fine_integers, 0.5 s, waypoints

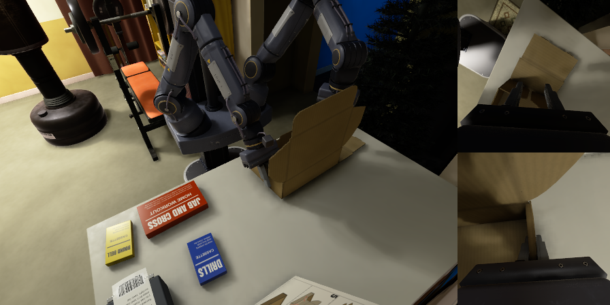R 523 -43 28, 55 5 -84, 8 -100 -1, 10. L 454 245 103, -1 0 -100, 87 50 -1, 45. Base. Camera 905 -318 611, -67 26 -69, 44 89 -9
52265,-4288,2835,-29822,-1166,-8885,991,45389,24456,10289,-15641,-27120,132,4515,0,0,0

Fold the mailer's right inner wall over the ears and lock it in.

52187,-10915,2651,-29845,-1191,-8989,698,46255,26330,8455,-9910,-29738,-97,5,-1,6,5
